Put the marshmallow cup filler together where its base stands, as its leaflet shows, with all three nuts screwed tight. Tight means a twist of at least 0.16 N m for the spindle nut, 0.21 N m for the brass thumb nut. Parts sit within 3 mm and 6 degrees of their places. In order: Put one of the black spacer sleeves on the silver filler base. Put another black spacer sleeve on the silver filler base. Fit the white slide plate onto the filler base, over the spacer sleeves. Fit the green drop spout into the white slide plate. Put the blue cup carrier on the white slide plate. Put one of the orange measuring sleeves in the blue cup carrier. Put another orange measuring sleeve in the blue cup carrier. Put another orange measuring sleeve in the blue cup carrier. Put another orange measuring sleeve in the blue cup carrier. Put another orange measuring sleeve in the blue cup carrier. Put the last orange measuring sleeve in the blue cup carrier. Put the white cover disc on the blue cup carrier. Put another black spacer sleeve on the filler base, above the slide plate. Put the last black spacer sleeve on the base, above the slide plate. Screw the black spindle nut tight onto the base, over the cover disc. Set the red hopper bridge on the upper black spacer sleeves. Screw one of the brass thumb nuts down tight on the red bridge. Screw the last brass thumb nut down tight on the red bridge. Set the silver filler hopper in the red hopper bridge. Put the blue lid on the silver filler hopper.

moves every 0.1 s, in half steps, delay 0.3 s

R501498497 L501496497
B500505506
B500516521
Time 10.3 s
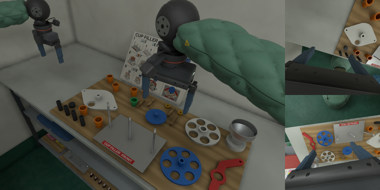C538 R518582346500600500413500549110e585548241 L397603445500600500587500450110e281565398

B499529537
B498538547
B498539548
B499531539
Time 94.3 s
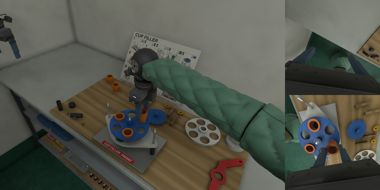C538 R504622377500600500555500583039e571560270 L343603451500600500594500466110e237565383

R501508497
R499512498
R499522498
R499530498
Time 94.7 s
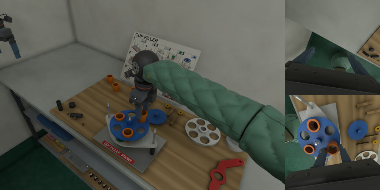C538 R504624377499600500555501583039e571561270 L343603451500600500594500466110e237565383

R499526498
R501514497
hold
R499498496
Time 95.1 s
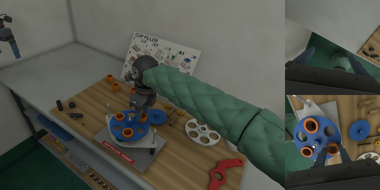C538 R504629377499600500555501583039e572563271 L343603451500600500594500466110e237565383

hold
hold
R500498500500500500510
hold
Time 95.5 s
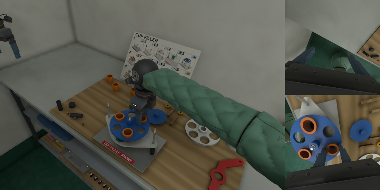C538 R504631377499600500556501583039e572564271 L343603451500600500594500466110e237565383

R501498497
hold
R499494498
R499482498e496488510
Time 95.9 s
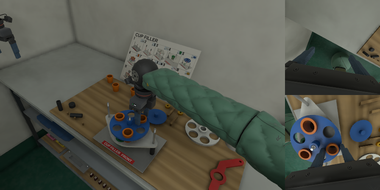C538 R504631378499600500555501583049e572564271 L343603451500600500594500466110e237565383

R499468503
R497464525
R493468552
R489482586
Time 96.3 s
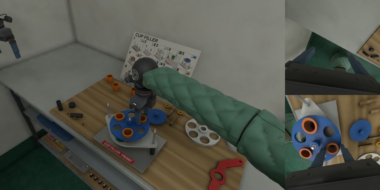C538 R504630377499600500555501583049e572563271 L343603451500600500594500466110e237565383

R484498612500500500503e461480612
R482514623e454486622
R482520623501500497500e451498621
R484526623e447510620
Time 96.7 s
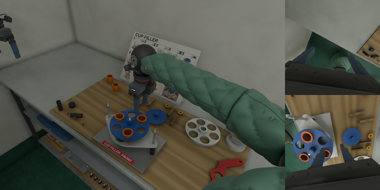C538 R502624392499600499555501583049e568559281 L343603451500600500594500466110e237565383

R485530618e444520615
R484538616e439522612
R485542614504500499503
R486546607
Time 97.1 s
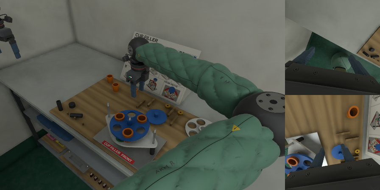C538 R498629420499600499556501583052e558558305 L343604451500600500594500466110e237565383

R489550592
R494542561
R497528531
R502512510
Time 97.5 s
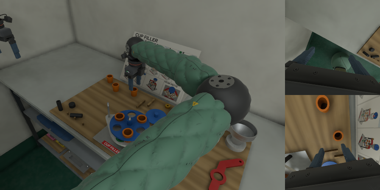C538 R494639444500600499555501583055e546562326 L343604451500600500594500466110e237565383

hold
hold
hold
R500512496
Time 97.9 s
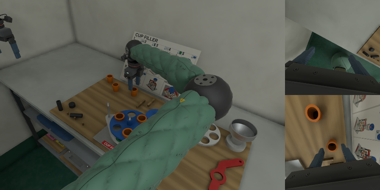C538 R494645451500600500555500583055e541567334 L343604451500600500594500466110e237565383

R500524496
R502524495
R500516496
R501506497
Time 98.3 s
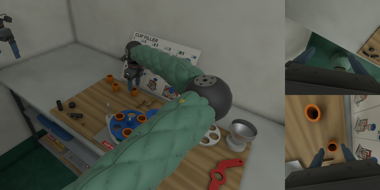C538 R494647451500600500555500583055e541567334 L343604451500600500594500466110e237565383

hold
hold
R501498497500500500480
hold
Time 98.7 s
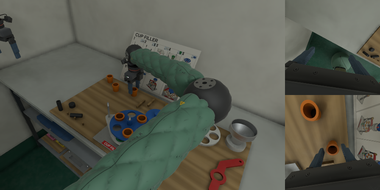C538 R494650450500600500556500583055e541569334 L343604451500600500594500466110e237565383

hold
hold
hold
hold
R501496497500500500495
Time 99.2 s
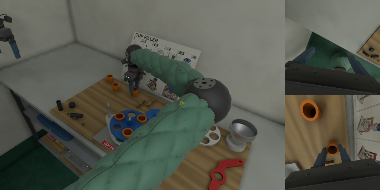C538 R494650450500600500555500583038e541570334 L343604451500600500594500466110e237565383

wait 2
R500486496
R500472489
R500454468500498500500e506478487
R500440440500494500500
R501434416501488502500
R501434400499482503500
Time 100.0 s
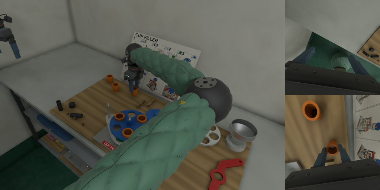C538 R494648450500600500555500583038e541568333 L343604451500600500594500466110e237565383

R500436392498480501500
R499438389498478501500e538478429
R500444386498478501500e538482427
R500450386498480501500e536492428
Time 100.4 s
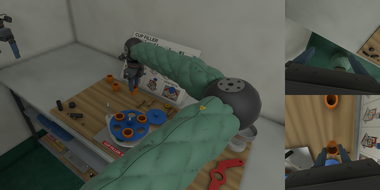C538 R494635434500600501548499588038e550561320 L343603450500600500594500466110e237565383

R501456383498480501500e534496424
R502466385498480501500e533502425
R500480397498486501500e526506436
R500498418498494501500e520512453
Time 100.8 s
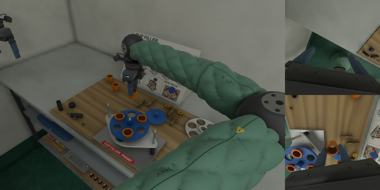C538 R493622409500600501534499594038e560556301 L343603451500600500594500466110e237565383

R501514448e512516476
R501520476
hold
R501502497
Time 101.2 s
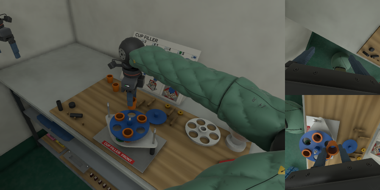C538 R493618388500600501524499597038e566556284 L343603450500600500594500466110e237565383

hold
hold
hold
R499498498
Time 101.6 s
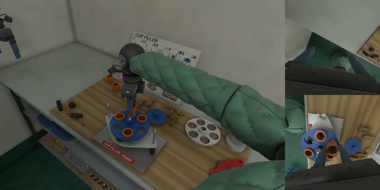C538 R493621385500600500524500597038e567558282 L343604451500600500594500466110e237565383

hold
hold
hold
R500504496
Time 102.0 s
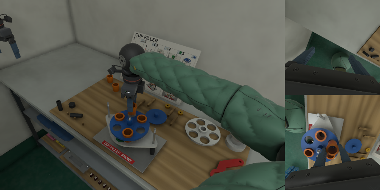C538 R493621385500600500524500597038e567558282 L343603451500600500594500466110e237565383

R500508496
R501510497
R501508497
R501510497
R501512497
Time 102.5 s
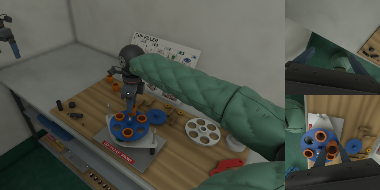C538 R493622385500600500524500597038e568559282 L343604451500600500594500466110e237566383

R499522498
R499530498
R501526497
R501514497
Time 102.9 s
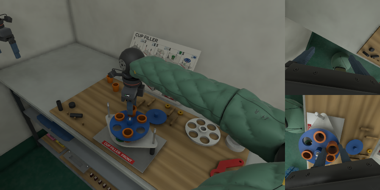C538 R493625385500600500524500597038e568560283 L343604451500600500594500466110e237565383

hold
hold
hold
R501500497500498500511
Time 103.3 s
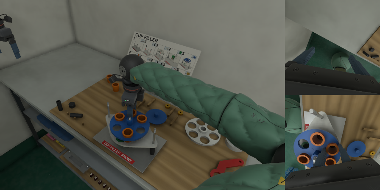C538 R493631385500600500524500597038e568562283 L343604451500600500594500466110e237565383

hold
hold
hold
R499498496
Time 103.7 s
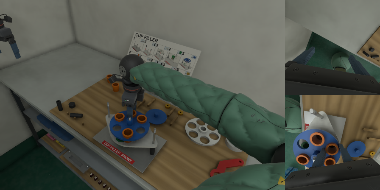C538 R493631385500600500523500597049e568562283 L343604451500600500594500466110e237565383

R499486496e497494508
R498474501e495486509
R493464520500502500500
R485464543500506500500
R477478572500514500500
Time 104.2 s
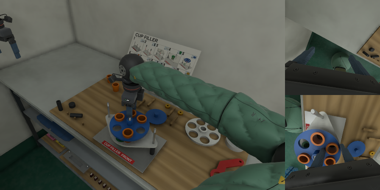C538 R493629385500600500523500597049e568562283 L343604451500600500594500466110e237566383

R469492594500524500500e456484599
R462506605500530500500e447486609
R461512608502534499503e441494612
R461518608502536499500e438504611
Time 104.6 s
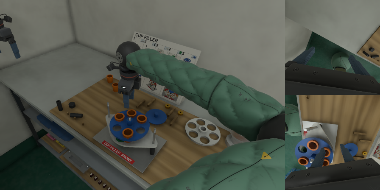C538 R489624397500600500530501595049e564557292 L343603451500600500594500466110e237566383

R463522607502538499500e435510608
R464528605502536499500e433516602
R464532605503536501500e430522599
R465536602502536499500
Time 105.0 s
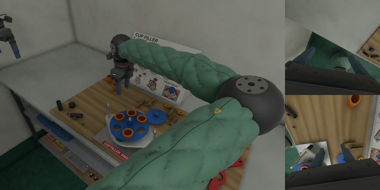C538 R481628421500600499554501584052e552555314 L343604451500600500594500466110e237565383

R466538604502534499500
R468542592504524499500
R474540575504514499500
R485532549
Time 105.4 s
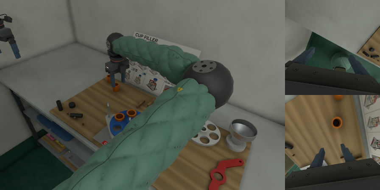C538 R473635445500600499575501566052e538557334 L343604451500600500594500466110e237565383

R494524524
R500512506
R502502499
hold
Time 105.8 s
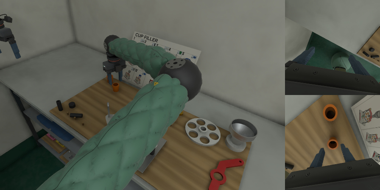C538 R468643459500600499580500559052e526564347 L343604451500600500594500466110e237565383

hold
R499510498
R501520497501502502500
R501522497
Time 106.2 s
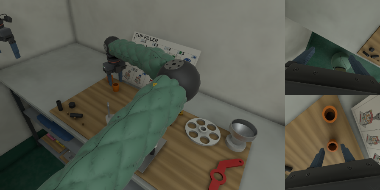C538 R467645460501600500580500560052e525565348 L343603451500600500594500466110e237565383

R503514497
R501506497
hold
hold
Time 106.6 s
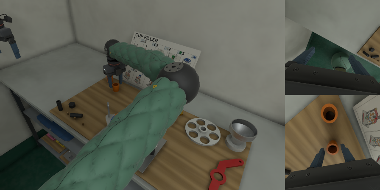C538 R467649460500600500581500559052e525567349 L343604451500600500594500466110e237565383

R501496497500500500482
hold
hold
hold
hold
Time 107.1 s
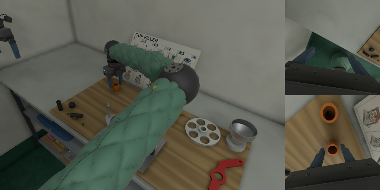C538 R467650460500600500581500559052e525568349 L343604451500600500594500466110e237565383

hold
R501498497500500500494
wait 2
R500484496
R503468490e493490503
R505446470
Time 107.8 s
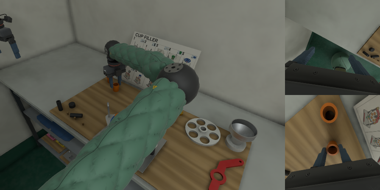C538 R467650460500600500581500559039e525568349 L343604451500600500594500466110e237565383

R508430445
R510422423500502500500
R514420406500506500500
R516422395500508500500e548460436
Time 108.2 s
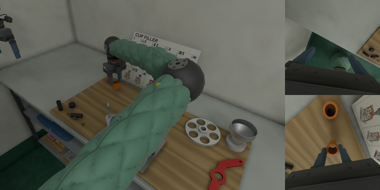C538 R468642456500600500581500559039e527563346 L343604451500600500594500466110e237565383

R515430393498506501500e543464435
R515436391498506501500e543470434
R515442391498508501500e543476429
R516444384498508501500e545480424
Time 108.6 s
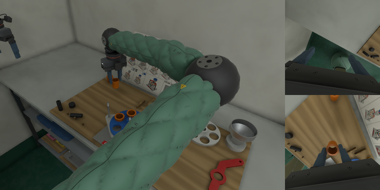C538 R471626435500600501583499556039e539553331 L343603451500600500594500466110e237565383

R516450382498506501500e543486423
R517454381498506501500e540490422
R517464379498508501500e539498420
R518474377498508501500e540504415
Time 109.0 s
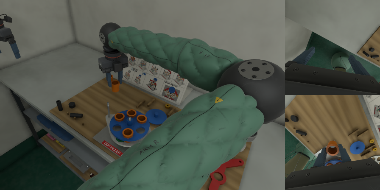C538 R474614411500600501586499551039e550546313 L343603451500600500594500466110e237565383

R518488379498506501500e538512416
R516508395498504501500e533522431
R513526413498504501500e526528447
R509548436e520532468
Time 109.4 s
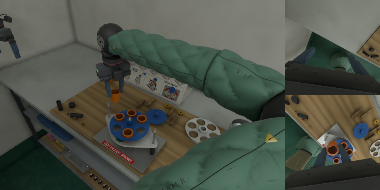C538 R478607385500600501589499547039e560544292 L343603451500600500594500466110e237565383

R506560457e514534486
R502550478e507524502
R500532489
R500514496
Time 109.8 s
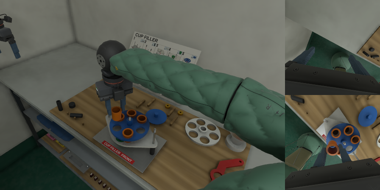C538 R480613369500600501589500545039e566549277 L343603451500600500594500466110e237566383

hold
hold
hold
hold
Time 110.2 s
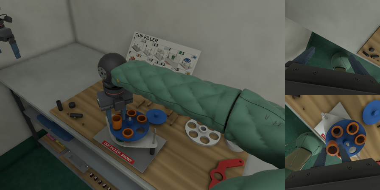C538 R480621367500600500589500545039e568553276 L343604451500600500594500466110e237565383

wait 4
R500502496
R500508496
R500508496
R501508497
R499508498
R499512498
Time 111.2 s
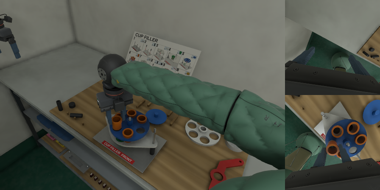C538 R480623366500600500589500545039e568553276 L343603451500600500594500466110e237565383

R501522497
R501532497
R501526497
R501514497
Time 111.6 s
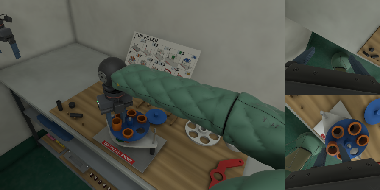C538 R480625366500600500590500545039e568554277 L343603451500600500594500466110e237565383

hold
hold
hold
R499498498500500500510
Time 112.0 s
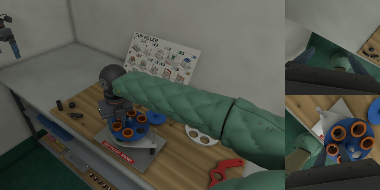C538 R480631366500600500590500545039e568557278 L343604451500600500594500466110e237565383

hold
hold
hold
R501496497
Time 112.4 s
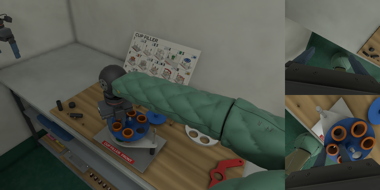C538 R480631366500600500589500545048e568557278 L343603451500600500594500466110e237565383

R501482497e496490506
R500466500e493482505
R498444512
R495432526
R489434549
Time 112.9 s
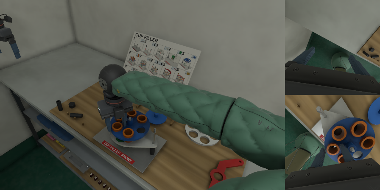C538 R480631366500600500589500545049e568556277 L343604451500600500594500466110e237565383

R484448573e466466572
R480470596e458470590
R477484615e451480605
R475498622e447492611
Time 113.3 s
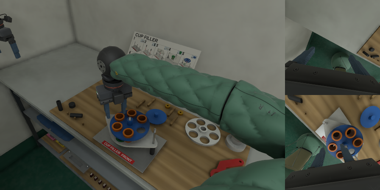C538 R479617373500600500589500545049e565550281 L343603450500600500594500466110e237566383

R474508620500500500503e445500610
R476516617e442510609
R477522617e441516605
R478528618e438524604
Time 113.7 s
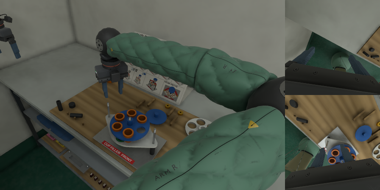C538 R474613397500600499589500545049e556544301 L343604451500600500594500466110e237565384

R477530615e434528599
R477536615e430534599
R477540615
R478540612
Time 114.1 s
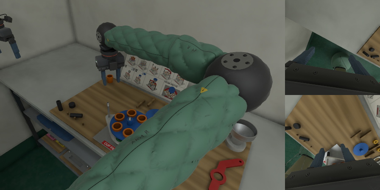C538 R468618423500600499590501545052e543546322 L343604451500600500594500466110e237565383

R478544612
R479546610
R479552610
R481552598
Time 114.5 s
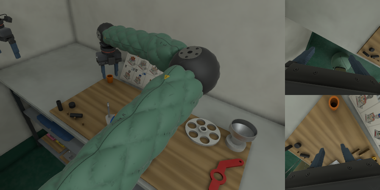C538 R463627449500600498589501545052e528553342 L343604451500600500594500466110e237565383

R485552586
R491540558e427548550
R496528527
R501512508
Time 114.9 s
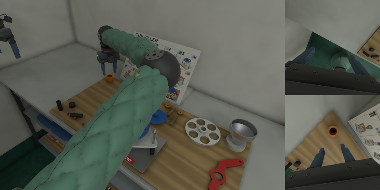C538 R458638473500600498589501545052e511564358 L343604451500600500594500466110e237565383

hold
hold
hold
R501510497502500499500
